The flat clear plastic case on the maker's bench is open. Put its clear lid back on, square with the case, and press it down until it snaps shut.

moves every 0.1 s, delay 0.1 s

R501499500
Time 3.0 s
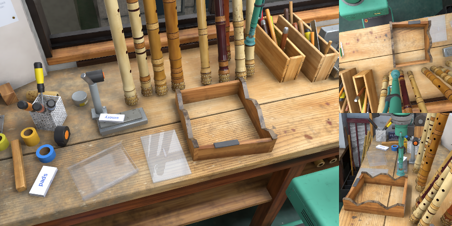C547 R563630444500600500404500472040e621538368

R498499497
R493500492
R484502484
R476504476
R470506470
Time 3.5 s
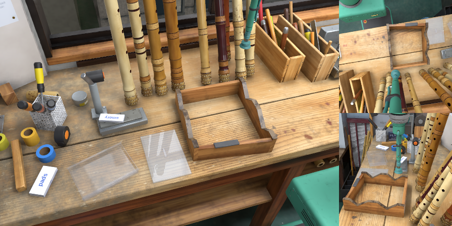C547 R558631439500600500404500472040e620538367

R466508466
R464509464
R464510464
R464512464
R465513464
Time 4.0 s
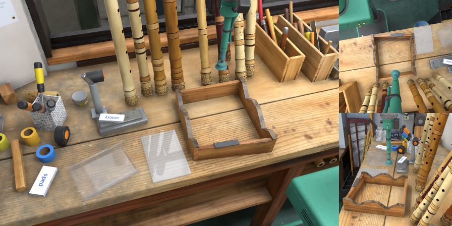C547 R539636420501600501404501472040e614539363

R465515465
R465516465
R466518466
R467519467
R467522468
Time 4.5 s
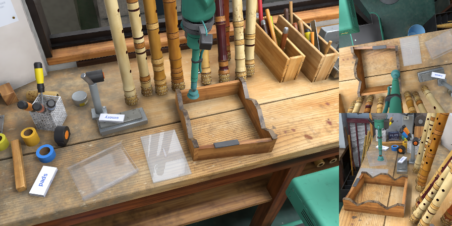C547 R519646400501600500404501472040e603542361

R468524468
R470527470
R473529472
R477528477
R483525483
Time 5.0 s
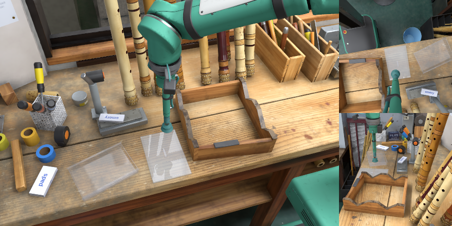C547 R502661384501600500404501472040e589549358

R489519489
R494513494
R498507497
R500502498
R501500499
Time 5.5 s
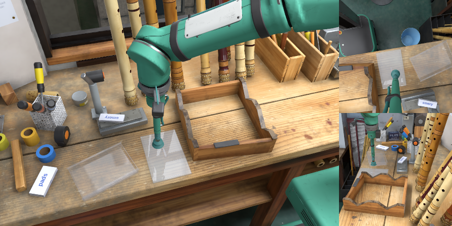C547 R497669379501600500404501472040e582554357

R501499500
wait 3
R502498500
hold
R501498501
hold
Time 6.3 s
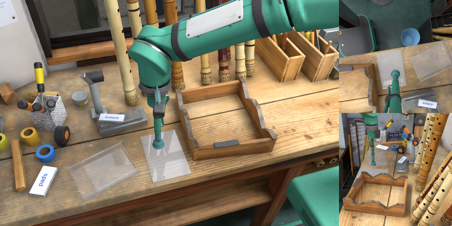C547 R497669379500600500404500472040e583554357

hold
R500503499500500500460
R499508497
R498516497
R497521497
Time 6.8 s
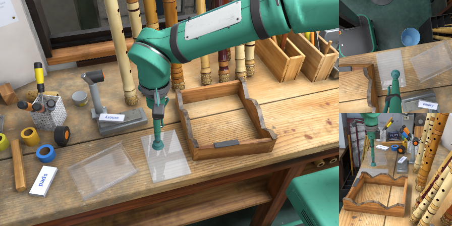C547 R497671379500600500404500472040e582555357

R498519498
R500513499
R501509500
R501507500
R501503501
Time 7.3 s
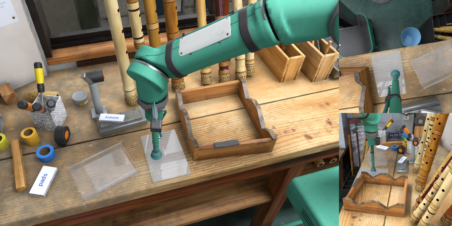C547 R496680378500600500404500472000e578558358

hold
hold
R500494500
R498487500
R492480498500502500500
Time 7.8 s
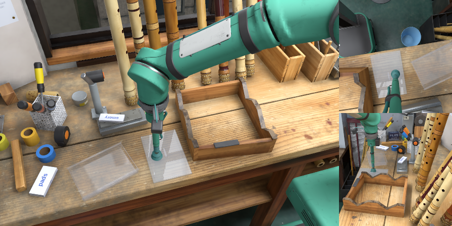C547 R496680378500600500404500472000e578558358

R486478497500505500500
R481482497500510500500
R479487497500515500500
R480491497500517500500
R481492497500517501500
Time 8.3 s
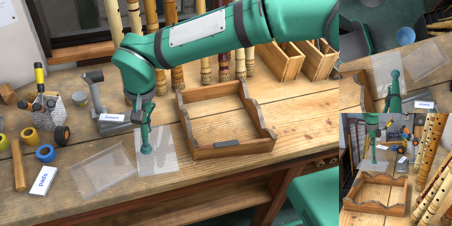C547 R489671376500600500401500483000e575560357

R482495498500517501500
R483496498500517501500
R483497498500517500500
R484497498500517500500
R484498498500517501500
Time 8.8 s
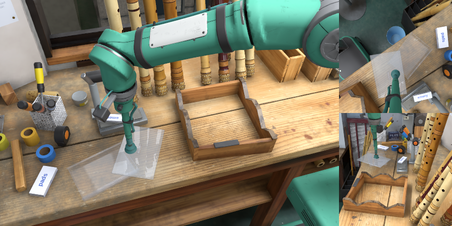C547 R478668375500600500402500519000e568566357

R485498499500517501500
R485499499500517501500
R485500498500517501500
R485500498500517501500
R486501498500517500500
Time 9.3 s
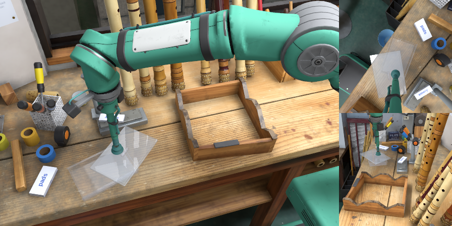C547 R469668373500600500413500550000e562572356

R486502498500517500500
R486502498500517501500
R487502497500516501500
R488503497500514500500
R489504498500511500500
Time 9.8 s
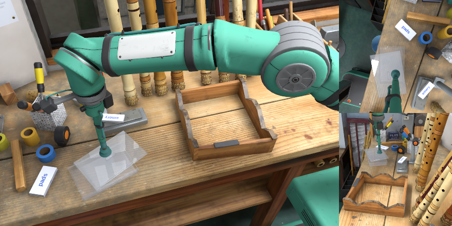C547 R462669372500600500434500575000e556581356

R491504498500509501500
R493504498499505501500
R495505499499502500500
R498503500500501500500
hold
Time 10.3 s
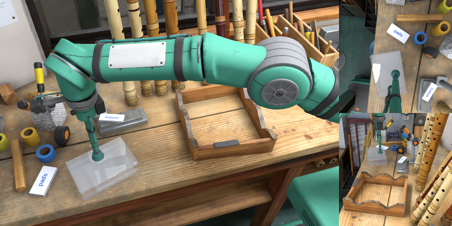C547 R457672371500600500445500583000e552588356

R500498500
hold
hold
hold
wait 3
R499501500
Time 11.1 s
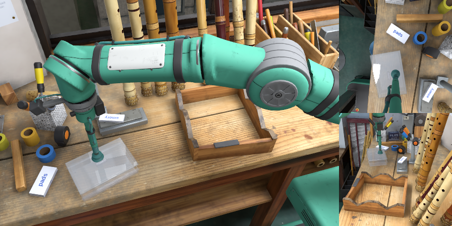C547 R457672371500600500445500584000e552588356

R499504500
R500506500
R501507500
R500507501
R500506501
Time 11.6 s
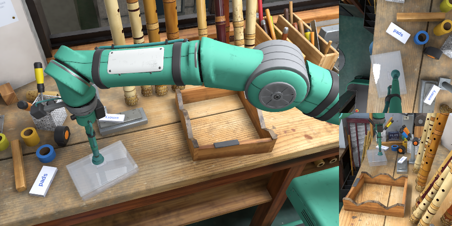C547 R457675370500600500445500584000e551589356

R500506501
R501508500
R501511500
R501513500
hold
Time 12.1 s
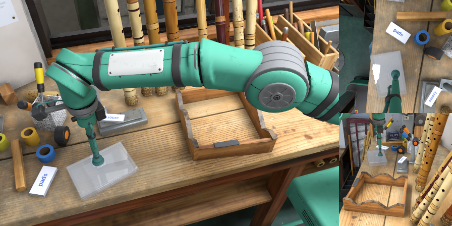C547 R456677370499600500445500584000e551590356

R501512501
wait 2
R501506501
R501500501
R501497501
R500495501
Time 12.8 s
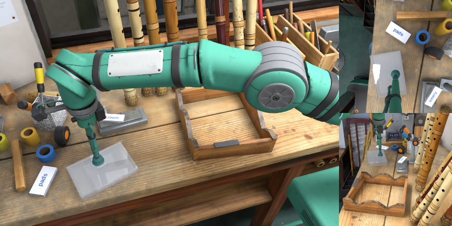C547 R456677370500600500445500584000e551590356

R500494500
hold
hold
hold
R500502501
R500504501
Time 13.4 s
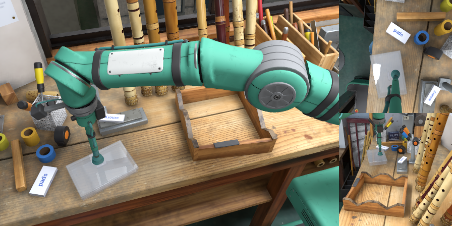C547 R456675370500600500445500584000e551589356

R500504501
R500502500500500500530
hold
hold
hold
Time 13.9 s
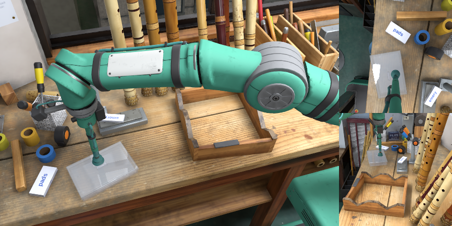C547 R456677370500600500445500584000e551590356

hold
hold
R502499500
R502498500
R501496501
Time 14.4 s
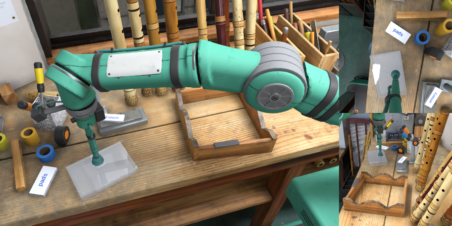C547 R456677370500600500445500584040e551590356

R501491501
R502484500
R506473499
R512465498
R521463497
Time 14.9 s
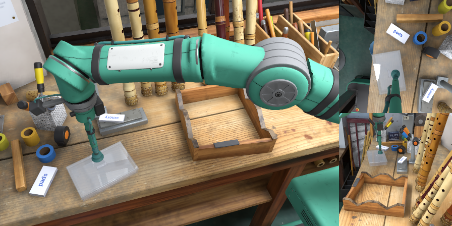C547 R457672371500600500445500584040e553586356

R526467496
R524475496
R518485497
R510493499
hold
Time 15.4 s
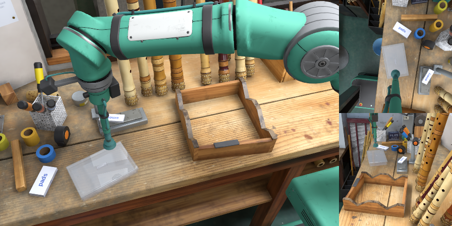C547 R468656369499600500445499584040e564570354

hold
hold
hold
hold
hold
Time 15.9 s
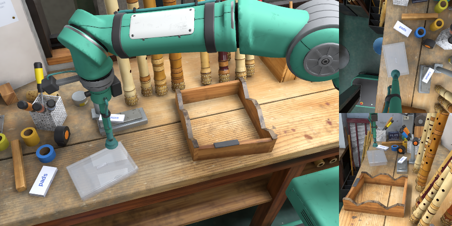C547 R469655369500600500445500584040e564570354

hold
hold
hold
hold
hold
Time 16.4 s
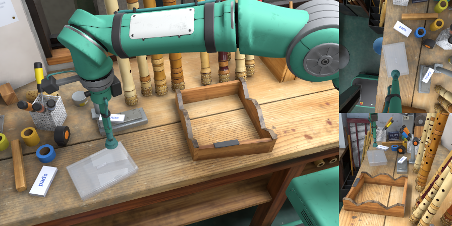C547 R469655369500600500445500584040e564570354

done
